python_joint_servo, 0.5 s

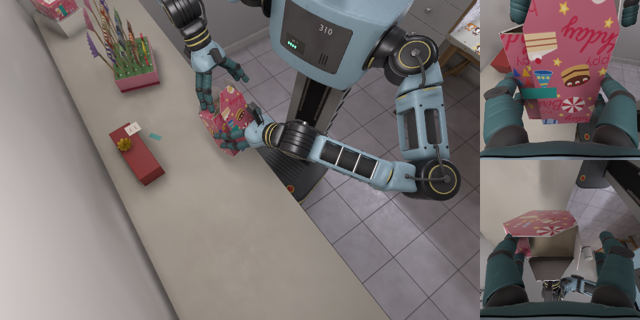R joints 90 60 -70 127 -67 79 68, 365 -93 1122, -1 49 -87, -100 -1 0, 112, tips 19 -67 131, 19 66 131, -19 66 131, -19 -67 130. L joints 58 48 -64 122 -83 50 -119, 392 -26 1053, 1 -83 -55, -100 -1 -1, 111, tips 19 61 131, 19 -67 130, -19 -65 131, -19 61 131. Torso joints 729. Base. Camera 683 261 1680, -31 -30 -90, -67 75 -2
right.servo_j([1.567, 1.049, -1.220, 2.213, -1.172, 1.375, 1.193])
right.gripper.move(0.112)
right.move_thumb(0.019, -0.067, 0.131)
right.move_index(0.019, 0.066, 0.131)
right.move_middle(-0.019, 0.066, 0.131)
right.move_ring(-0.019, -0.067, 0.130)
left.servo_j([1.008, 0.842, -1.108, 2.135, -1.453, 0.873, -2.079])
left.gripper.move(0.111)
left.move_thumb(0.019, 0.061, 0.131)
left.move_index(0.019, -0.067, 0.130)
left.move_middle(-0.019, -0.065, 0.131)
left.move_ring(-0.019, 0.061, 0.131)
torso.move(0.729)
base.move(0.000, 0.000, 0.000)

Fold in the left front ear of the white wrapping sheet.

right.servo_j([1.571, 0.982, -1.222, 2.055, -1.170, 1.425, 1.110])
right.move_thumb(0.019, -0.066, 0.131)
right.move_ring(-0.019, -0.065, 0.132)
left.servo_j([1.008, 0.843, -1.107, 2.136, -1.452, 0.871, -2.077])
left.gripper.move(0.096)
left.move_thumb(0.018, 0.035, 0.134)
left.move_index(0.018, -0.030, 0.136)
left.move_middle(-0.020, -0.029, 0.136)
left.move_ring(-0.020, 0.032, 0.134)
